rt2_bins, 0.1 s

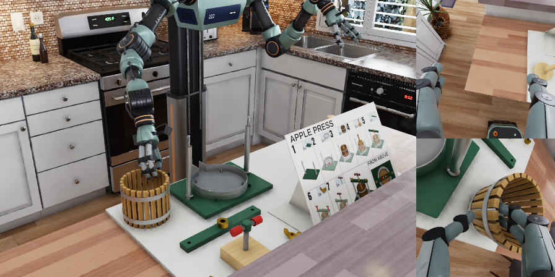R 515 -738 113, 55 -27 -79, 34 -79 51, 32, tips 0 -25 146, 12 24 147, -12 24 146. L 596 261 365, 68 3 -74, 1 -100 -3, 126, tips 0 75 145, 12 -74 147, -12 -74 147. Base. Camera 1406 -1453 746, -62 66 -42, 73 69 0

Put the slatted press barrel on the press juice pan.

0 128 128 128 128 128 128 190 128 128 128 128 128 128 128 128 128 128 128 128 128 128 128 0 128 128 128 128 128 128 128 128 128 128 128 128
